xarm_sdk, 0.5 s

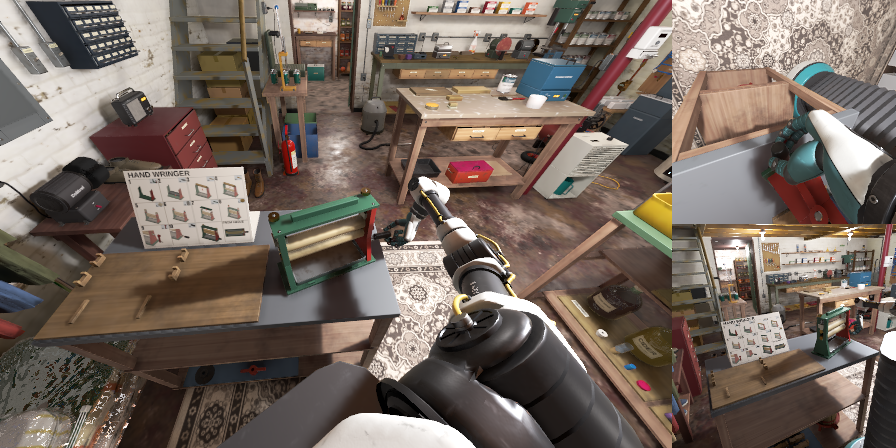R 426 -546 46, 66 51 -55, -69 14 -71, 20, tips 21 29 124, 25 64 125, 5 63 124, -10 43 56, -22 42 51. Base. Head -35 43. Camera 77 -53 674, 57 -41 -71, -57 -82 2
arm.set_servo_cartesian([425.6, -546.3, 45.7, -127.9, 26.6, -71.6])
arm.set_gripper_position(173)
arm.move_thumb(21.2, 29.2, 124.1)
arm.move_index(25.0, 64.1, 125.4)
arm.move_middle(5.4, 63.4, 124.2)
arm.move_ring(-10.1, 42.6, 55.8)
arm.move_little(-22.0, 42.0, 50.9)
base.move(0.0, 0.0, 0.0)
head.move(-34.8, 43.5)

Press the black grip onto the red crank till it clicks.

arm.set_servo_cartesian([424.9, -528.4, 47.0, -130.6, 22.5, -67.2])
arm.set_gripper_position(43)
arm.move_thumb(19.2, 63.2, 109.1)
arm.move_index(21.3, 46.7, 118.9)
arm.move_middle(5.4, 48.3, 117.1)
arm.move_ring(-10.2, 42.8, 55.7)
arm.move_little(-21.2, 41.2, 51.5)
head.move(-34.7, 43.5)
